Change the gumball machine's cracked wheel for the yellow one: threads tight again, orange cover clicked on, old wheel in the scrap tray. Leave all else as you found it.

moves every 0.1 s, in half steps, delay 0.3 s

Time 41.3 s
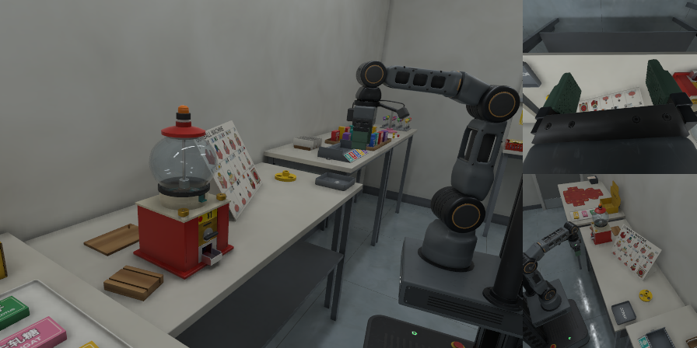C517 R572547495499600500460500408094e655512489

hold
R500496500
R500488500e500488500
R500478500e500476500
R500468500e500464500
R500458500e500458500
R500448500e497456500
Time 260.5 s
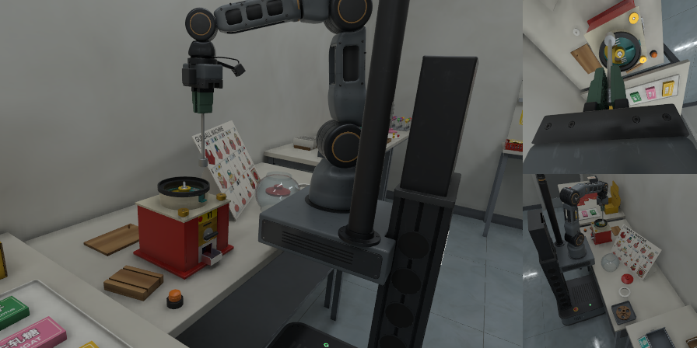C517 R461525466500600501568500426008e544464472

R491514485
R498504496
hold
R500500500
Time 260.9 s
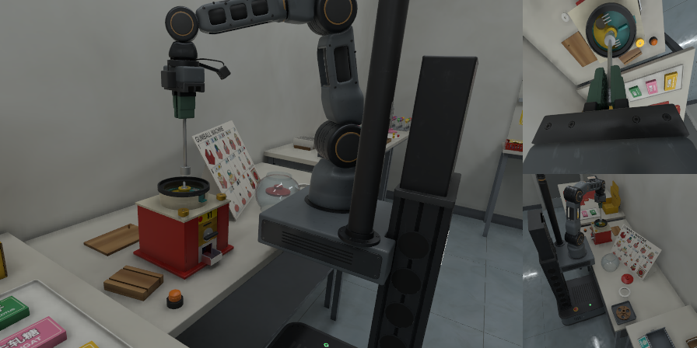C517 R453528454500600500566500424008e535465469

R500502500500502500500
R500508500
R500516500500500500500
R500518500
R502518501
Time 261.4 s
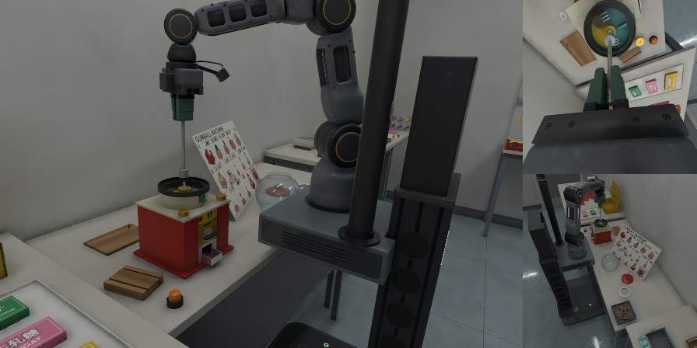C517 R453529454500600500565500424008e535465469

R502518501
R502518501
hold
R500502500
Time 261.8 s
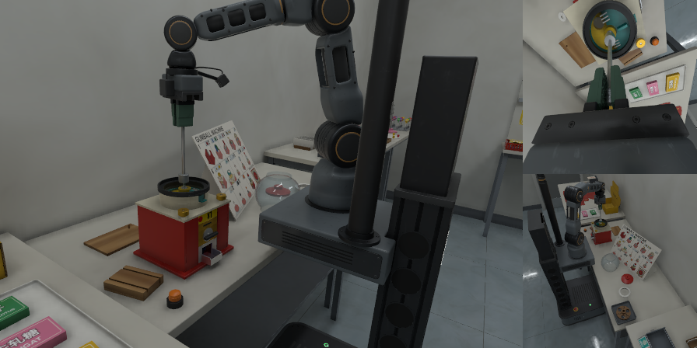C517 R453533454500600500565500424008e534465469

hold
hold
R500502500500542500500
R500502500500586500500
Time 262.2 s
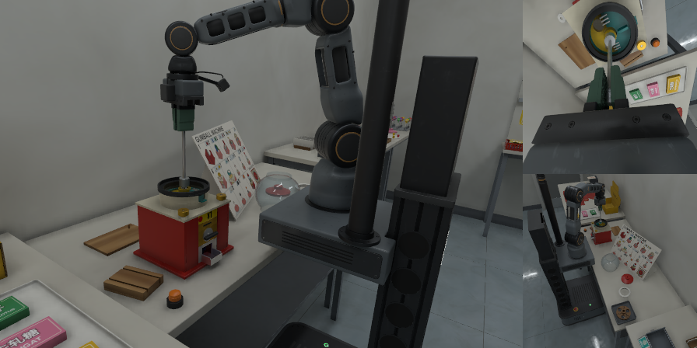C517 R453535454500600500565500424008e534465469

R500502500500604500500
R500502500500606500500
R500502500502608501500
R500502500502606501500
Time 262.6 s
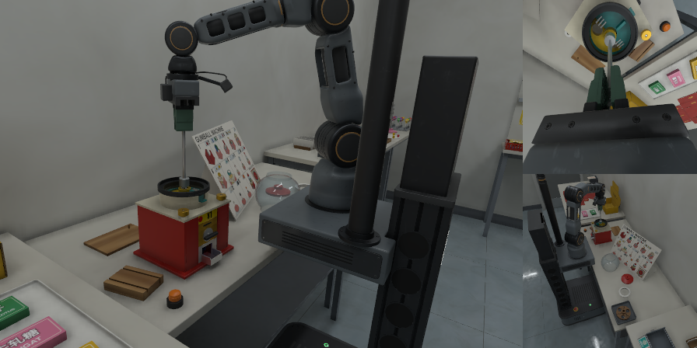C517 R453535454500600500532500405008e534465469

R500502500502606501500
R500502500502606501500
R500502500502608501500
R500502500501608498500
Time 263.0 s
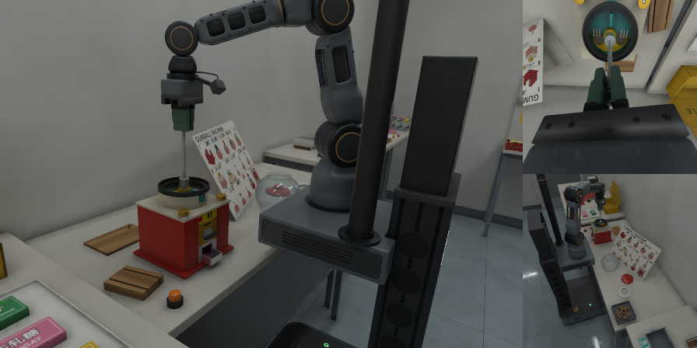C517 R453535454500600500457500409008e534465469

R500502500501606498500
R500502500501606498500
R500502500503606500500
R500502500503606500500
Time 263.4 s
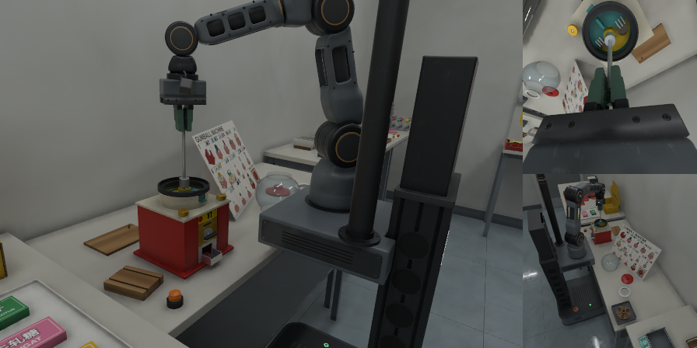C517 R453535454500600500406500465008e534465469

R500502500501604498500
R500502500500606500500
R500502500500606500500
R500502500500598500500
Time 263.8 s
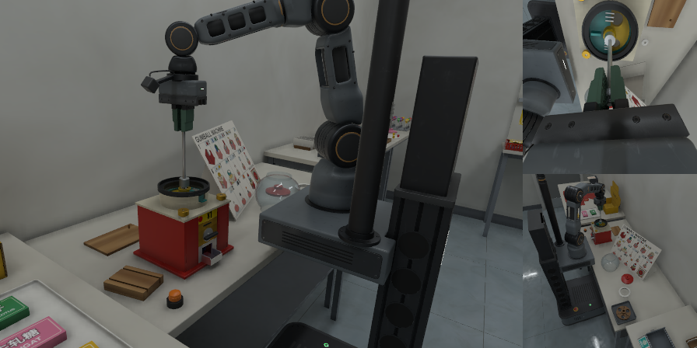C517 R453535454500600500408500540008e534465469

R500502500500562500500
R500502500500524500500
hold
hold
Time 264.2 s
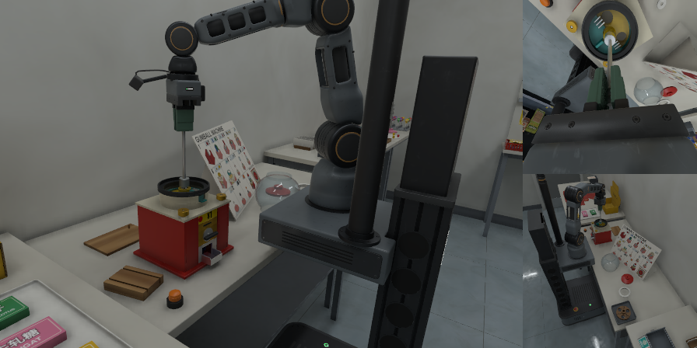C517 R453535454500600500457500590008e534465469

R500502500500500500510
R500502500500500500509
hold
hold
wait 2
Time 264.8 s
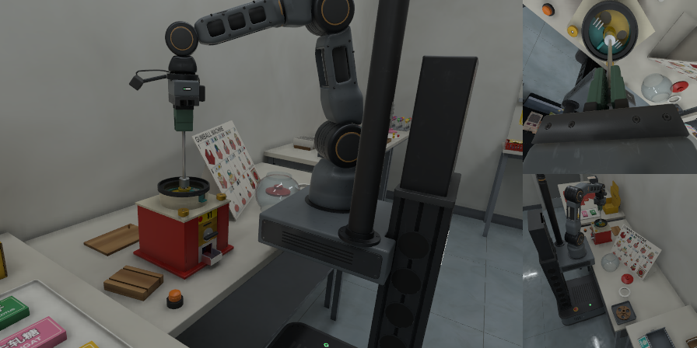C517 R453535454500600500462500592008e534465469

R500500500500492500500
R500500500500452500500
R500500500500410500500
R500500500500390500500
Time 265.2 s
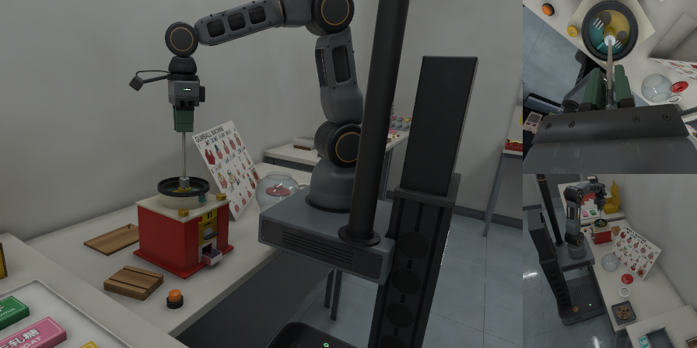C517 R453535454500600500462500592017e534465469

R500500500500388500500
R500500500500386500500
R500498500498386499500
R500498500498384499500
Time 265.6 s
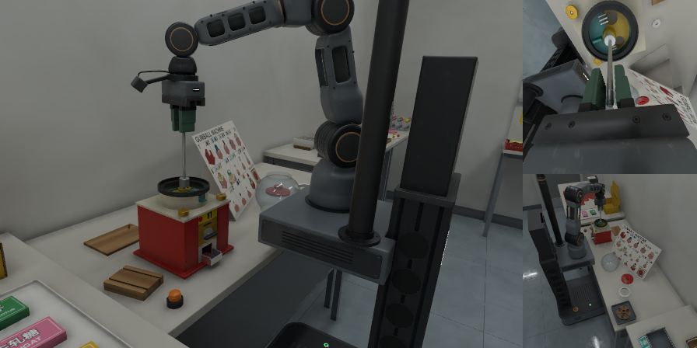C517 R453535454500600500420500560017e534465469

R500500500500384500500
R500500500500384500500
R500500500500386500500
R500500500500386500500
